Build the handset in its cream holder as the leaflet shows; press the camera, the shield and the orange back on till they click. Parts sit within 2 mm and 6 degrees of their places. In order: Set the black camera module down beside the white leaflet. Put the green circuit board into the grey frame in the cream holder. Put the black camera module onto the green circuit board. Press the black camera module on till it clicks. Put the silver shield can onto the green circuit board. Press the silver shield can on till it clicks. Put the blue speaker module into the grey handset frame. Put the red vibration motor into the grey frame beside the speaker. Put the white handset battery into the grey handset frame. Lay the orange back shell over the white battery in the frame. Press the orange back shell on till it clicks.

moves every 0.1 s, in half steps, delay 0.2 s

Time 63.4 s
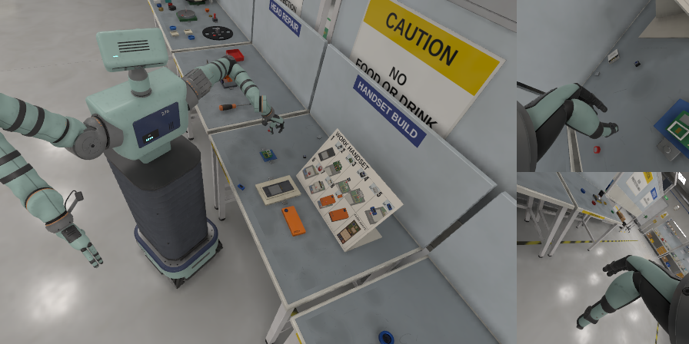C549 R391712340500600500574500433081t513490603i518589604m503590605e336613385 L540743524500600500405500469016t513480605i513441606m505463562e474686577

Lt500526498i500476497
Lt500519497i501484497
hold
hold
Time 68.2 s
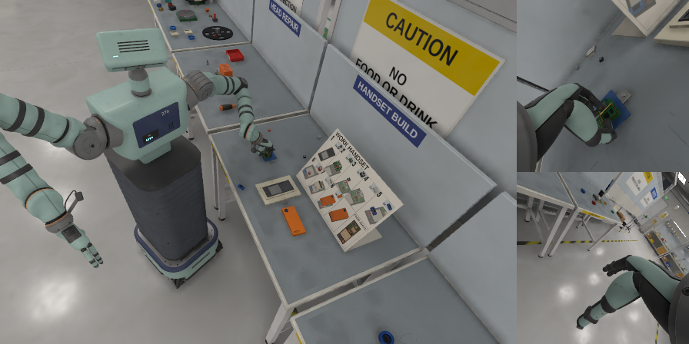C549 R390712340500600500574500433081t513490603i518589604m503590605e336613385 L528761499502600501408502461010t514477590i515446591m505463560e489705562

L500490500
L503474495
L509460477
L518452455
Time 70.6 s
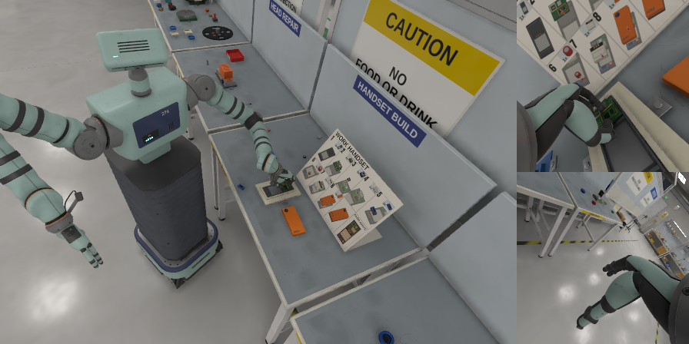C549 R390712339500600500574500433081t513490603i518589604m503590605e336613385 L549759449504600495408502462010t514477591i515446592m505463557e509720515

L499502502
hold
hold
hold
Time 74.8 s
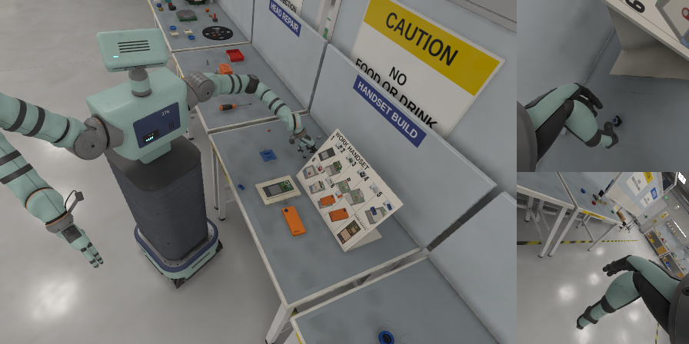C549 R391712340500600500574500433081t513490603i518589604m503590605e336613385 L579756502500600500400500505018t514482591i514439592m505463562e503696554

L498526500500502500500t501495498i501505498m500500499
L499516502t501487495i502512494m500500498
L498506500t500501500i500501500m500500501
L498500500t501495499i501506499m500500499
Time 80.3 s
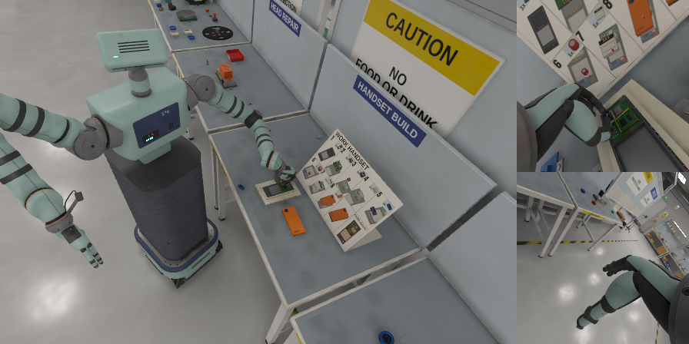C549 R390712339500600500574500433081t513490603i518589604m503590605e336613385 L552759455503600498410502457004t514474591i515451592m505464557e509720518

Lt500498499
Lt500499500i500501500
Lt500501500i500499500
Lt500502500i500498500
Lt500503500i500497500
Lt500505500i499493500m500500502
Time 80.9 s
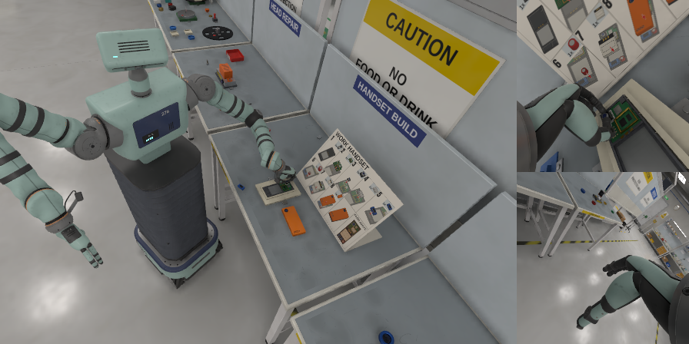C549 R390712339500600500574500433081t513490603i518589604m503590605e336613385 L552759455503600498410502457004t514474591i515451592m505464557e509719518

Lt500502500m500500503
Lm500500504
L498494500t500499500m500500504
L496486499
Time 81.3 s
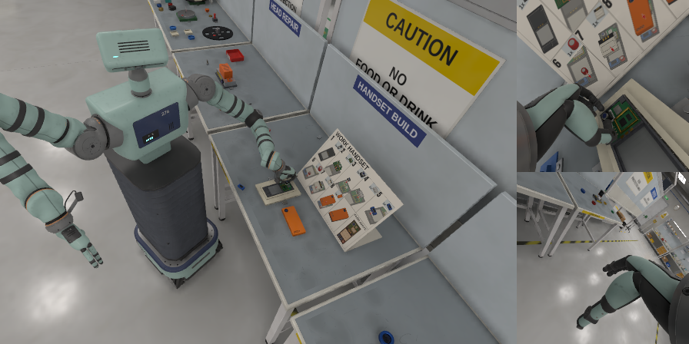C549 R390712339500600500574500433081t513490603i518589604m503590605e336613385 L552759455503600498410502457011t514478591i514444592m505464559e509719518

L491480498500500502500
L485488495503500505500
L480500492505500505500
L487506495
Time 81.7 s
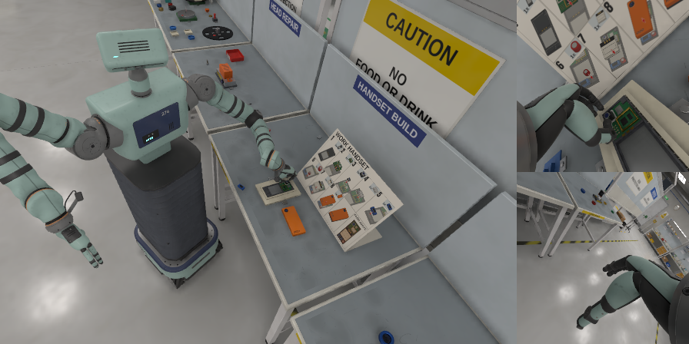C549 R390712340500600500574500433081t513490603i518589604m503590605e336613385 L551757454502600498410501457011t514477591i514444592m505464562e509720518

L494508499500500502500
L499508502
L499512502
L499514502
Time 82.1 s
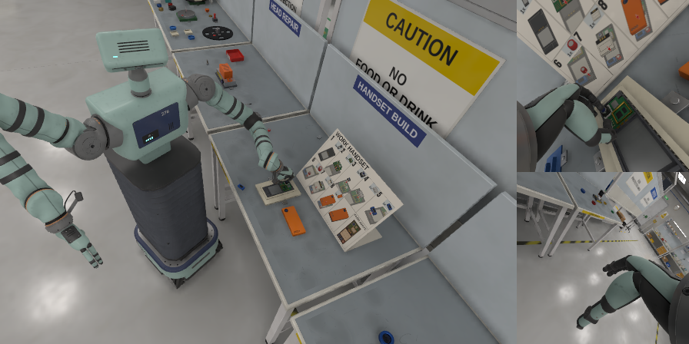C549 R390712339500600500574500433081t513490603i518589604m503590605e336613385 L549758453500600500410500457010t514477591i514444591m505464562e508721515

L497516503
L497516503
Li499499504
hold
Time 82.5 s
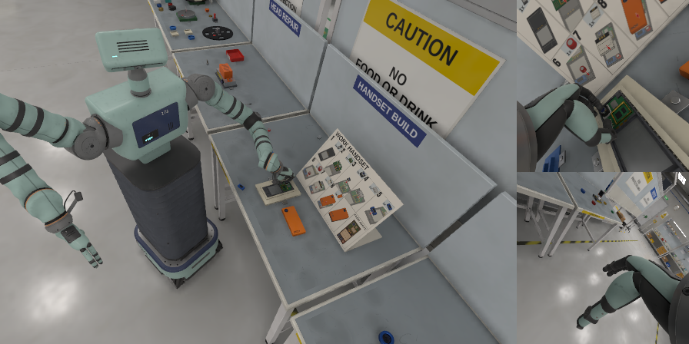C549 R390712340500600500574500433081t513490603i518589604m503590605e336613385 L549759453501600500410501457010t514477591i515445589m505464562e508721515

Li499498505
L496510501t500504500i499494505
L497496503t500507500i498489505
L500476510i498487505
L514456542500496502500i498487504
L527444574500492500500i499497499e508470554
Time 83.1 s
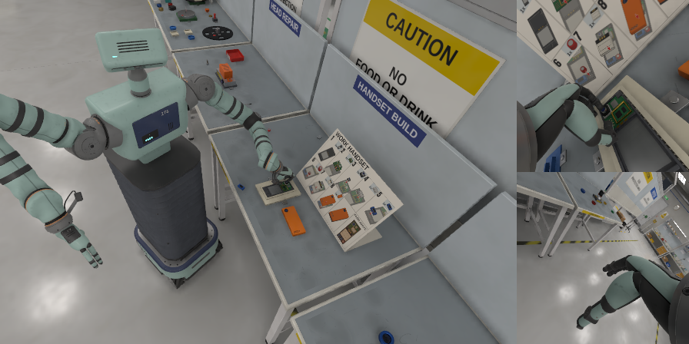C549 R390713339500600500574500433081t513490603i518589604m503590605e336613385 L549758453500600500409500458017t514481591i514440592m505464562e508722515

L537452598500488500500i500503498
L546462610500486500500i501505497
L552474611500486500500
L556482610500486500500
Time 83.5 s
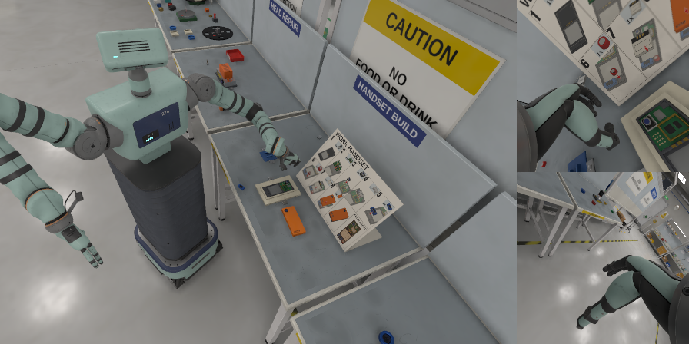C549 R390712340500600500574500433081t513490603i518589604m503590605e336613385 L557747473500600500413500450022t514484591i513435592m505464562e509714531

L560488609502486500500t499500500i500501500
L562492611502486500500
L564494608500486500500
L565498606500486498500
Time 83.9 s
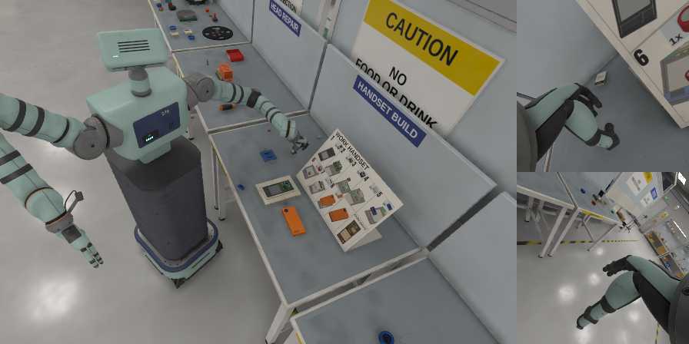C549 R391712340500600500574500433081t513490603i518589604m503590605e336613385 L569745494500600500418500442021t514484591i514437591m505464562e507707542

L567504606501486498500
L571508603502486500500
L574512600502484500500
L573518596501484498500
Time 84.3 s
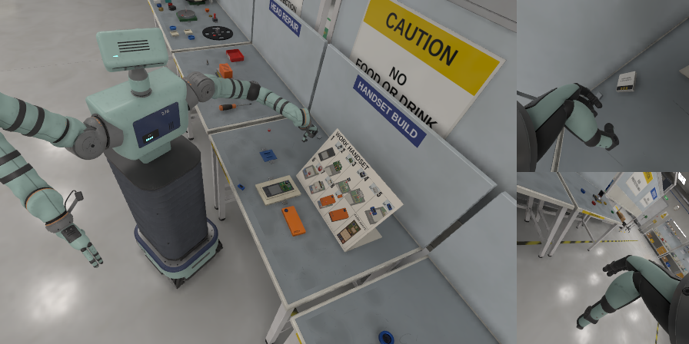C549 R390712340500600500574500433081t513490603i518589604m503590605e336613385 L584745518499600499425499434021t513484591i514437592m505464562e506701548

L564526584501486498500
L555532567501488498500
L537532545501492498500
L519530520501496498500
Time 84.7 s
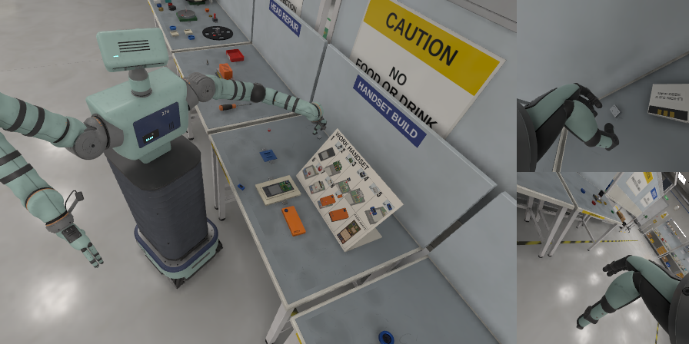C549 R391712340500600500574500433081t513490603i518589604m503590605e336613385 L599750538499600499433499426021t513484591i514437592m505464562e511700542

L508518506
hold
hold
hold
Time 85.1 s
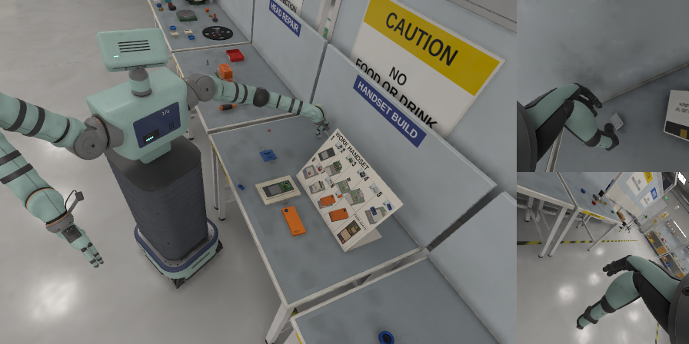C549 R391712340500600500574500433081t513490603i518589604m503590605e336613385 L604756543500600500435500424021t513484591i514437592m505464562e515700535

hold
hold
L498496499
L497496497
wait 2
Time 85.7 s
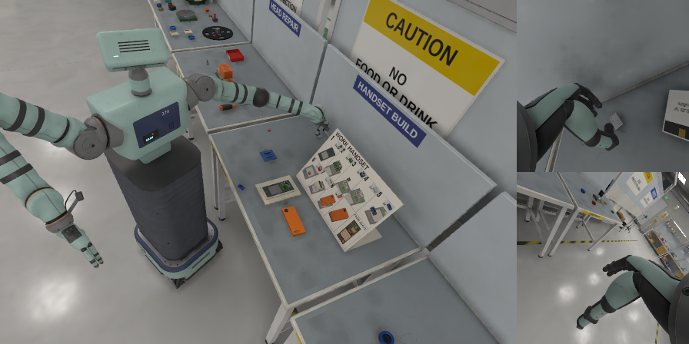C549 R391712340500600500574500433081t513490603i518589604m503590605e336613385 L604756542500600500435500424021t513484591i514437592m505464562e515700535

hold
L496510501
L497524503
L497528503
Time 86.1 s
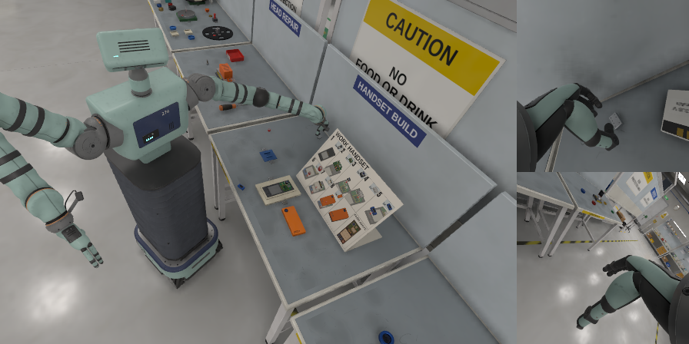C549 R391712340500600500574500433081t513490603i518589604m503590605e336613385 L603757542500600500435500424021t513484591i514437592m505464562e515701535

L496526501
L498518499
L498506500
L498500500
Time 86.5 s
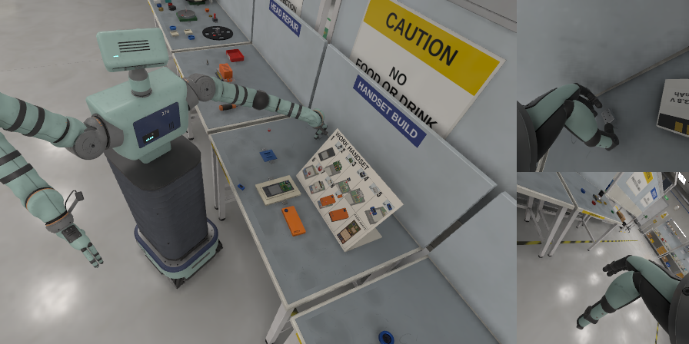C549 R391712340500600500574500433081t513490603i518589604m503590605e336613385 L603763542500600500435500424021t513484591i514437592m505464562e515703533

hold
hold
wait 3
L496496501
hold
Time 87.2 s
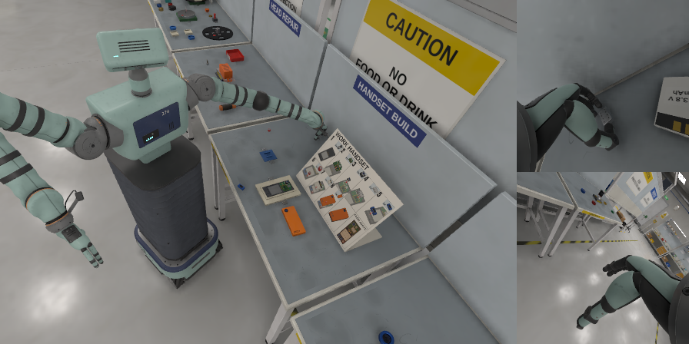C549 R391712340500600500574500433081t513490603i518589604m503590605e336613385 L603764542500600500435500424021t513484591i514437592m505464562e515703531

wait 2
Lt501495500i501505500
hold
Li501505500
Li500505500
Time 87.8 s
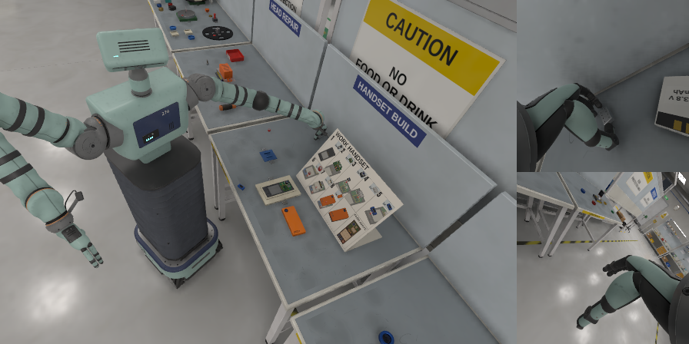C549 R391712340500600500574500433081t513490603i518589604m503590605e336613385 L603764542500600500435500424020t513483591i514438592m505464562e515703532

Lt500498500i500505500
Li500505500
L498496500t500501499i500501499
Lt500499499i500502499m500500498
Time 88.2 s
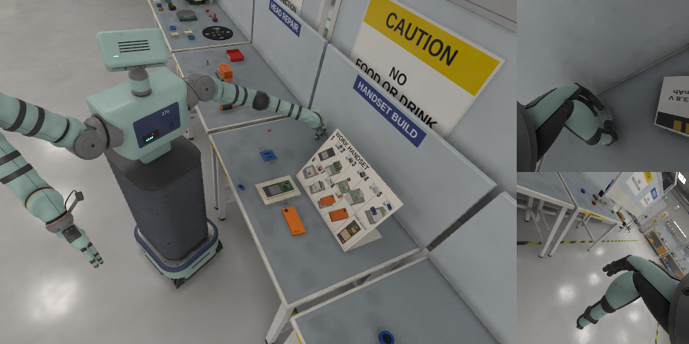C549 R391712340500600500574500433081t513490603i518589604m503590605e336613385 L603764542500600500435500424012t514479591i514445592m505464562e515703532

Lm500500497
Lt501496499i501503499
Lm500500497
Lt500497499m500500497
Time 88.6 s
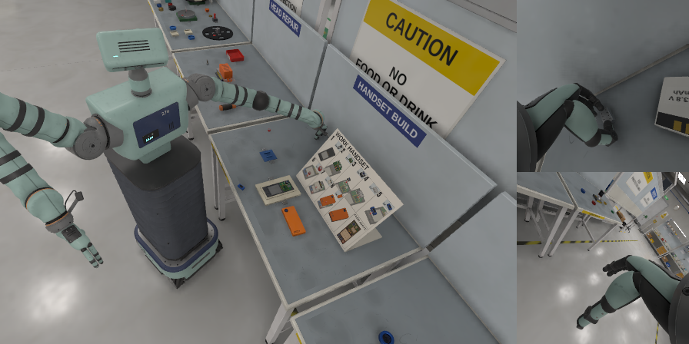C549 R391712340500600500574500433081t513490603i518589604m503590605e336613385 L603764542500600500435500424012t514479590i514445592m505464560e515703532

Li500504499
L494488499
L488472494
L474458484500508500500
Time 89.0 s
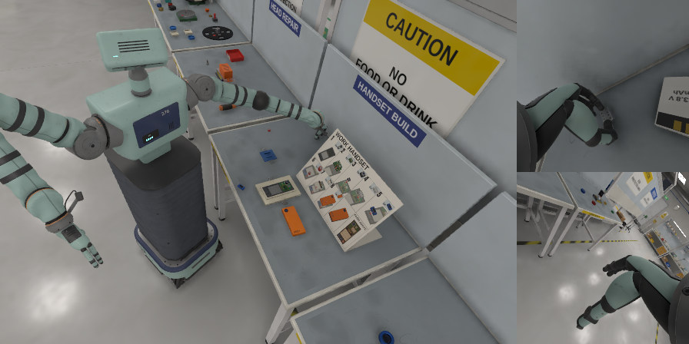C549 R391712340500600500574500433081t513490603i518589604m503590605e336613385 L603763542500600500435500424012t514479591i514444592m505464557e514703533

L451450464500524500500e459488579
L429448442500540498500e448474594
L415454425498554500500
L410464414497560503500
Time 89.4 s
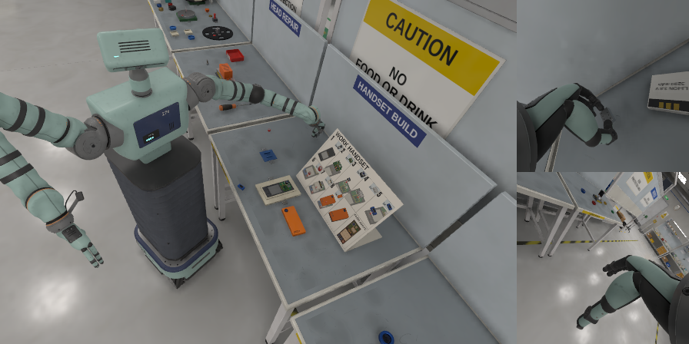C549 R391712340500600500574500433081t513490603i518589604m503590605e336613385 L596755536501600501426501433012t514478591i514444592m505464557e509702543

L412474405497562503500
L417480400498564500500
L423484397498564500500
L430488393497564503500
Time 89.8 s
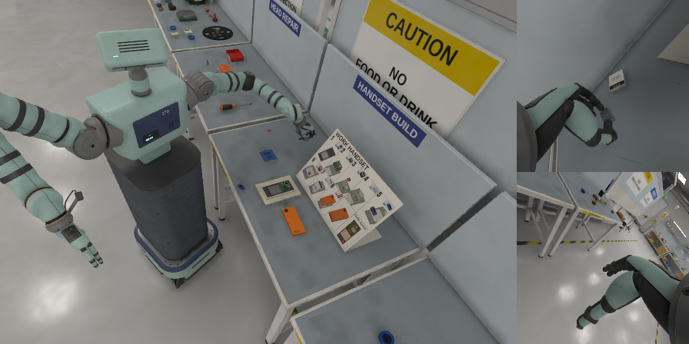C549 R390712340500600500574500433081t513490603i518589604m503590605e336613385 L577748517501600500404501472012t514478591i514444592m505464557e499695559

L434490390497564503500
L441494388497564503500
L447498387497566503500
L455502385496566501500
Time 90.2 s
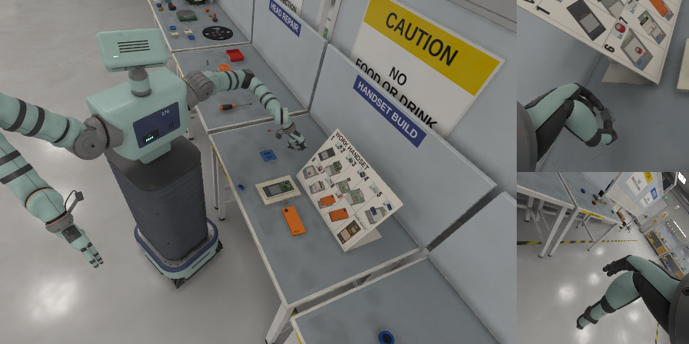C549 R390712340500600500574500433081t513490603i518589604m503590605e336613385 L561746491500600499403500525012t514478591i514444592m505464557e498694560

L461506386496564501500
L468510388496564501500
L477514392497564503500
L484518403498560500500
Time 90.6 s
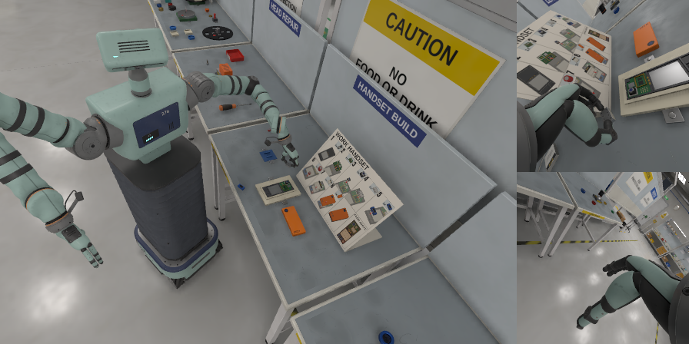C549 R391712340500600500574500433081t513490603i518589604m503590605e336613385 L552749466498600498426500567012t514478591i514444592m505464557e506699550

L490520422498552500500e523534437
L496522446498538500500
L498524466498520500500
L498520482498508500500
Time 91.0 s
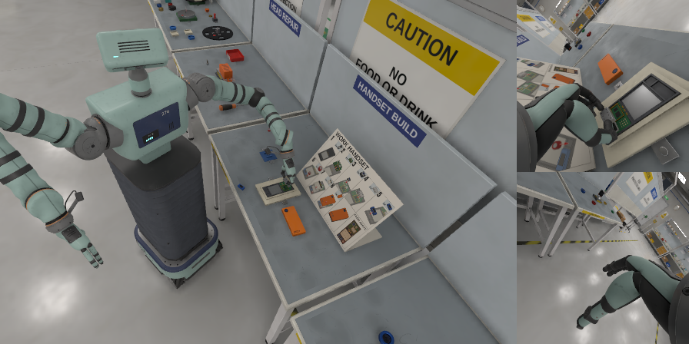C549 R391712339500600500574500433081t513490603i518589604m503590605e336613385 L550754449496600499456499590012t514478591i514444592m505464557e511706537

hold
hold
hold
hold
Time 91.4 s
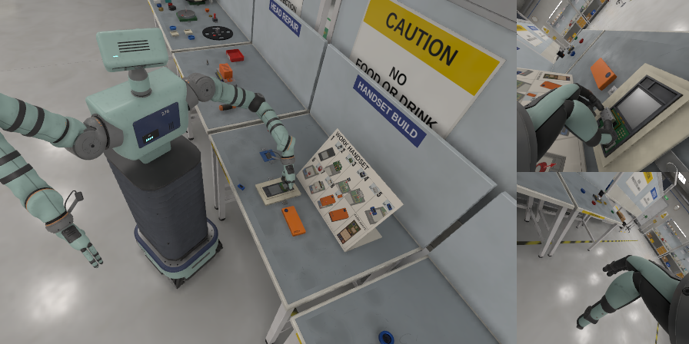C549 R390712340500600500574500433081t513490603i518589604m503590605e336613385 L550757446496600498460500591012t514478591i514444592m505464557e511708534

hold
L500498502
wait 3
L499500504497500503500i501505498m500499499
L498504509493500506500
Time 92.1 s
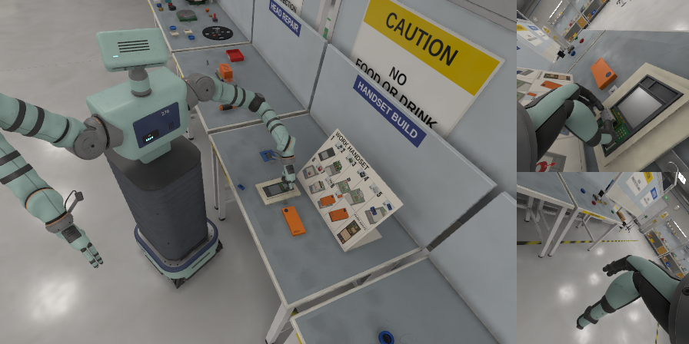C549 R390712340500600500574500433081t513490603i518589604m503590605e336613385 L550757446496600498460500591012t514478591i514444592m505464557e511708534

L497506507495500503500
L499504502
L498504500
hold
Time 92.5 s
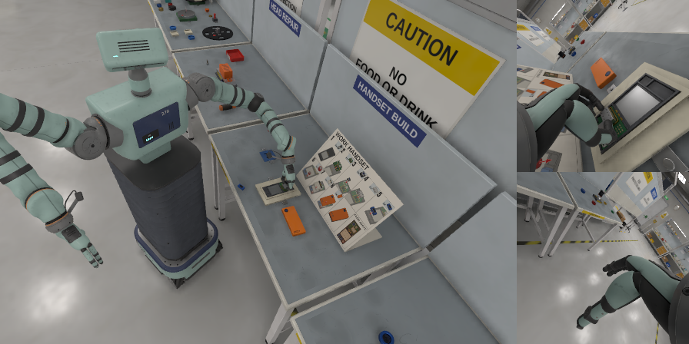C549 R390712340500600500574500433081t513490603i518589604m503590605e336613385 L550758447494600495460502591012t514478591i515445592m505463556e510709535

hold
L500498502
hold
hold
Lt500499499i501504498
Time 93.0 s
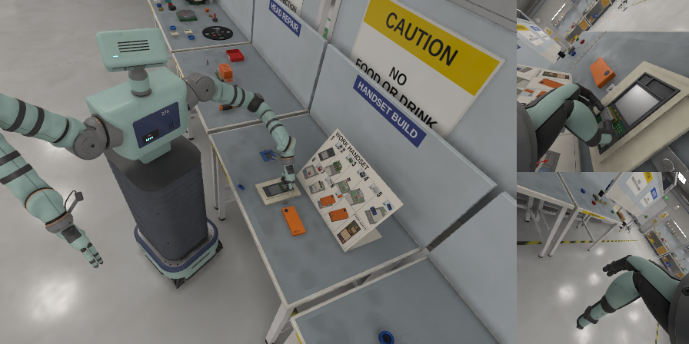C549 R390712340500600500574500433081t513490603i518589604m503590605e336613385 L550759447494600495460502591012t514478591i515445592m505463556e510709535

Lt500499500i500501500
Lt500501500i500499500
Lt500502500i500498500
Lt500503500i500497500
Lt499503500i499496500
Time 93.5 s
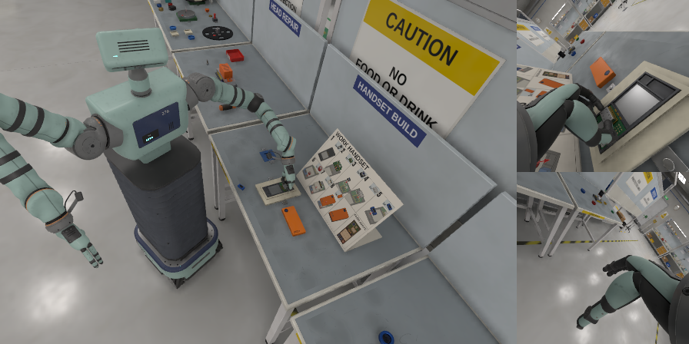C549 R390712340500600500574500433081t513490603i518589604m503590605e336613385 L550759447494600495459502591013t514479591i515444592m505463556e510709535

Lt499503500i499495500m500501503
Lm500500504
Lm500500505
Li500500499m500500504
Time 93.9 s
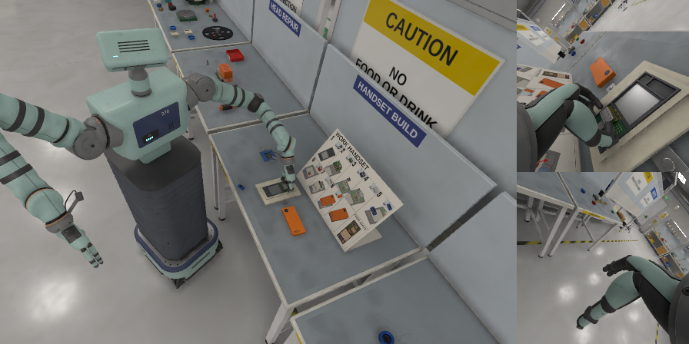C549 R390712340500600500574500433081t513490603i518589604m503590605e336613385 L550759447494600495459502591019t514482591i514439592m505463557e510709535

L499496502
L496490507501500498500
L493486514503500495500m500500501
L490492521506500492500
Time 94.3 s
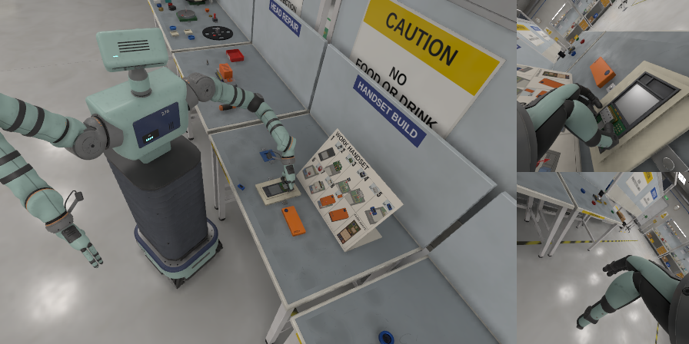C549 R391712340500600500574500433081t513490603i518589604m503590605e336613385 L550758448494600496459502591020t513483591i514439591m505463562e510708536

L489500523508500490500
L493506516
L497508505
L498510500
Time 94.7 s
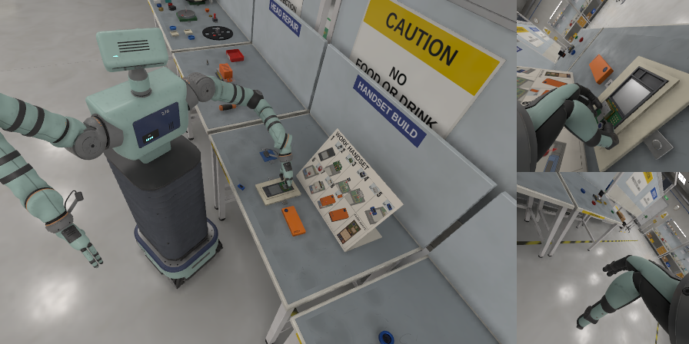C549 R390712340500600500574500433081t513490603i518589604m503590605e336613385 L549758452500600500459500591020t513483591i514439591m505463562e509707539

L498512500i500499501
L499516502
L499518502i499498503
hold
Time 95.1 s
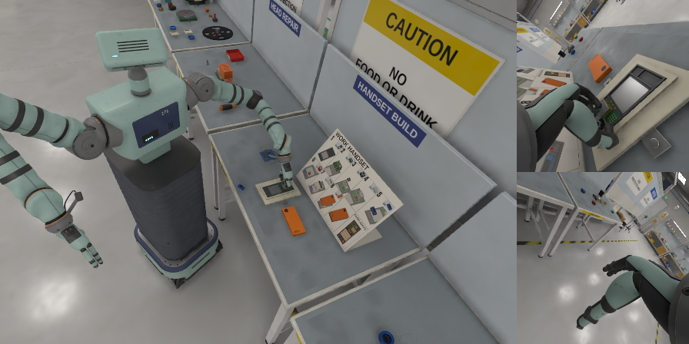C549 R390712339500600500574500433081t513490603i518589604m503590605e336613384 L549759452500600499459501591019t513483591i514440589m505463562e509708539

Li499496506
hold
hold
L499520504i498495507
L499522504i498494507
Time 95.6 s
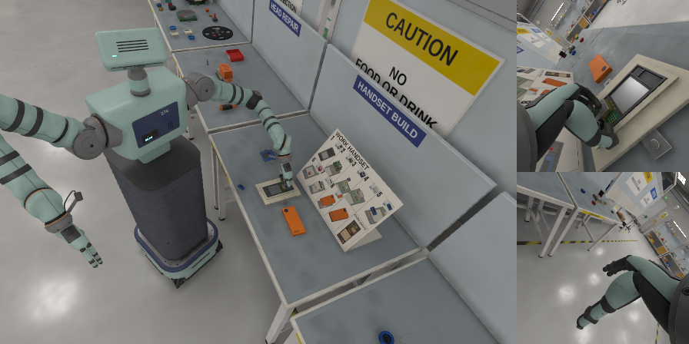C549 R390712340500600500574500433081t513490603i518589604m503590605e336613384 L549759451501600498459502591019t513483591i514440589m505463562e508708539

L497524505i498493507
L497526507i498492507
hold
L499526504i498492508
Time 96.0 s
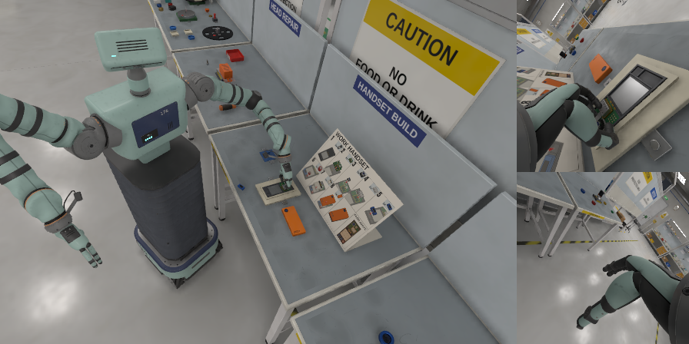C549 R390712340500600500574500433081t513490603i518589604m503590605e336613384 L549760451501600498459502591019t513483591i514440589m505463562e508708539

Li498491508
hold
L499524504
L499508504
L495488503507502503500i498490507
L473462500504516501500i498490505
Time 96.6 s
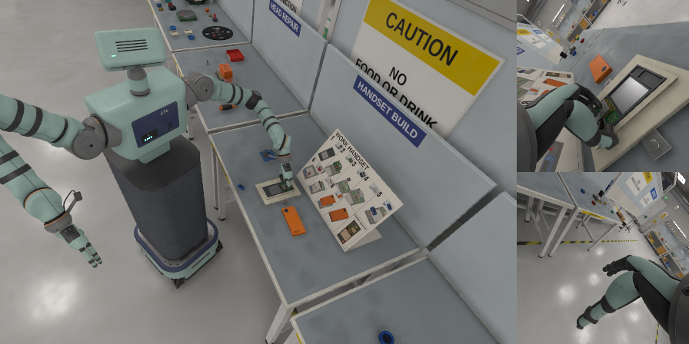C549 R390712340500600500574500433081t513490603i518589604m503590605e336613384 L549759451501600497459503591019t513483591i514440590m505463562e508708539

L447442494502534501500
L420444492502550500500i501504497
L401460490500560500500i501507495
L395478491500564502500i501507496e502496500
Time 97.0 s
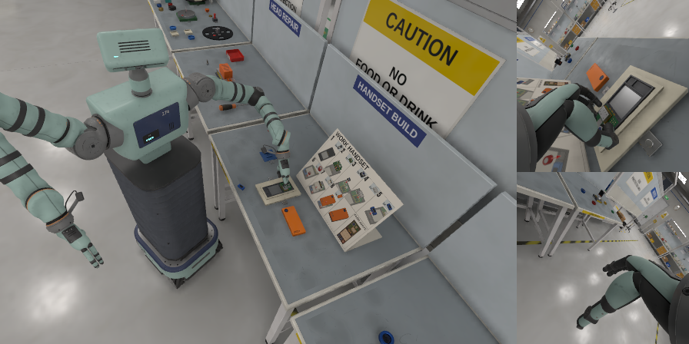C549 R391712339500600500574500433081t513490603i518589604m503590605e336613385 L541751451500600500476500597024t513483591i512430597m505463562e510701542

L397490491500566502500i501504498
L399502488500566502500i500502499
L403512489500564502500i500501499
L416520491500558502500
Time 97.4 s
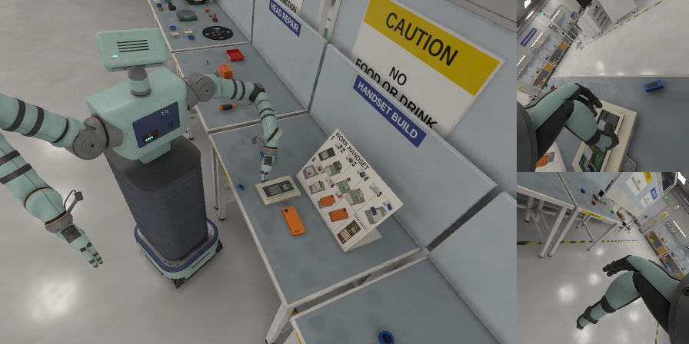C549 R390712340500600500574500433081t513490603i518589604m503590605e336613385 L519747449501600500523500597020t513483591i513438592m505463562e511701541

L431526493500550502500
L454530496500536502500
L475528500499520502500
L488516501
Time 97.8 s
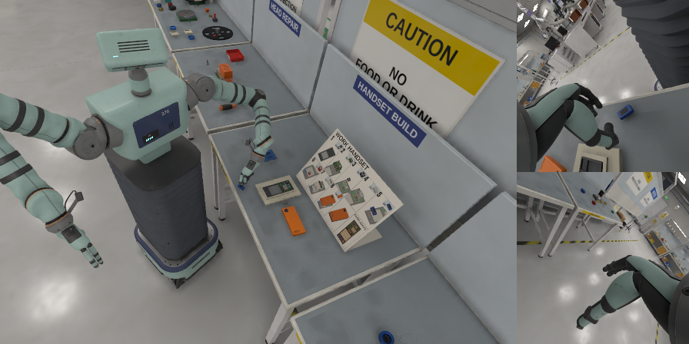C549 R390712339500600500574500433081t513490603i518589604m503590605e336613385 L503752447501600500557499582020t513483591i514438591m505463562e512705536

L496504501500502500500
hold
hold
L499510502t500497500i500503500
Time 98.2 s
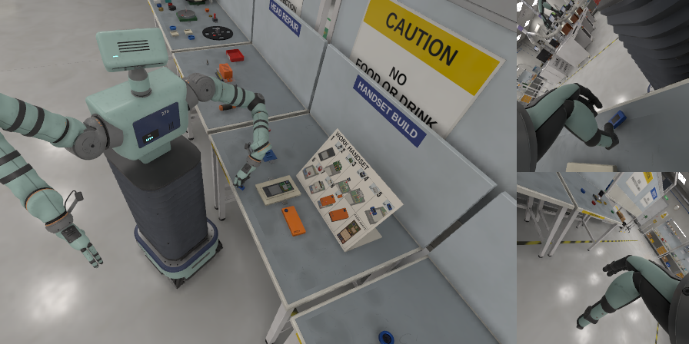C549 R390712340500600500574500433081t513490603i518589604m503590605e336613385 L500756446500600500564500576020t513483591i514438591m505463562e511708535

L497524503500498500500t500498499i500503499
L497530503t501489497i502510496m500500498
L499528502t501497500i500502500m499500500
L499520502t501492498i501508498m500500499
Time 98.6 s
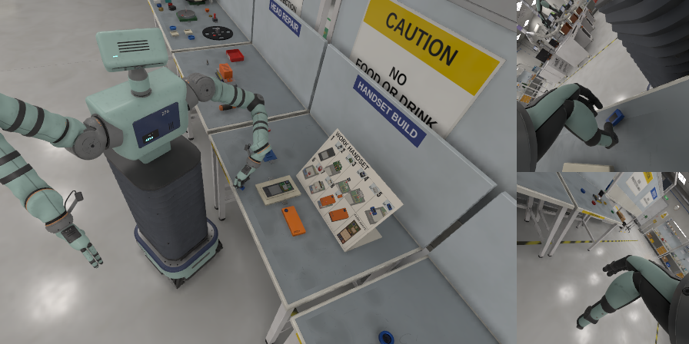C549 R390712339500600500574500433081t513490603i518589604m503590605e336613385 L500759447500600500564500577017t513482591i514440591m505463562e510710535

L499510502t500504501i499497502m500500501
Lt500498499i500504499m501500500
Lt500504502i499496502m500500501
Lt500502501
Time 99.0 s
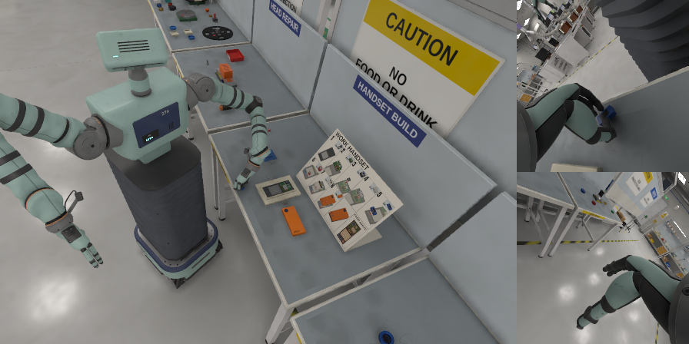C549 R390712340500600500574500433081t513490603i518589604m503590605e336613385 L500764447500600500564500577007t514475589i515447590m505463562e508712535

hold
Lt500498500i500503500
Lt501495500i501505500
Li501505500
Li500505500
